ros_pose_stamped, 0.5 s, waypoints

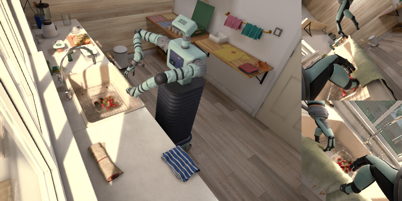R 372 -267 993, 1 0 -100, 100 0 1, 50, tips 13 8 104, 18 70 105, 4 71 105. L 438 -128 904, -16 -29 -94, -16 95 -26, 25, tips 13 -22 104, 18 -58 105, 3 -61 105. Base. Camera 1019 1099 2063, -41 -62 -67, -86 50 6
right_pose: {position: {x: 0.3716, y: -0.2672, z: 0.9932}, orientation: {x: 0.708, y: 0.706, z: 0.001, w: 0.003}}
right_gripper: {position: 0.0498}
right_thumb: {thumb_x: 0.0126, thumb_y: 0.0081, thumb_z: 0.1043}
right_index: {index_x: 0.0179, index_y: 0.0704, index_z: 0.1051}
right_middle: {middle_x: 0.0035, middle_y: 0.0707, middle_z: 0.1055}
left_pose: {position: {x: 0.4377, y: -0.1282, z: 0.9043}, orientation: {x: 0.070, y: -0.984, z: 0.139, w: 0.091}}
left_gripper: {position: 0.0247}
left_thumb: {thumb_x: 0.0130, thumb_y: -0.0223, thumb_z: 0.1037}
left_index: {index_x: 0.0177, index_y: -0.0582, index_z: 0.1046}
left_middle: {middle_x: 0.0033, middle_y: -0.0609, middle_z: 0.1046}
base: {forward: 0.0000, left: 0.0000, turn_left: 0.000}

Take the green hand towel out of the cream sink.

right_pose: {position: {x: 0.3716, y: -0.2674, z: 0.9930}, orientation: {x: 0.708, y: 0.706, z: 0.001, w: 0.002}}
right_gripper: {position: 0.0501}
right_thumb: {thumb_x: 0.0126, thumb_y: 0.0078, thumb_z: 0.1043}
right_index: {index_x: 0.0179, index_y: 0.0706, index_z: 0.1051}
right_middle: {middle_x: 0.0036, middle_y: 0.0708, middle_z: 0.1054}
left_pose: {position: {x: 0.4365, y: -0.1214, z: 0.9024}, orientation: {x: 0.070, y: -0.984, z: 0.140, w: 0.090}}
left_gripper: {position: 0.0147}
left_thumb: {thumb_x: 0.0129, thumb_y: -0.0264, thumb_z: 0.1042}
left_index: {index_x: 0.0177, index_y: -0.0513, index_z: 0.1053}
left_middle: {middle_x: 0.0033, middle_y: -0.0528, middle_z: 0.1052}
base: {forward: 0.0000, left: -0.0001, turn_left: 0.000}
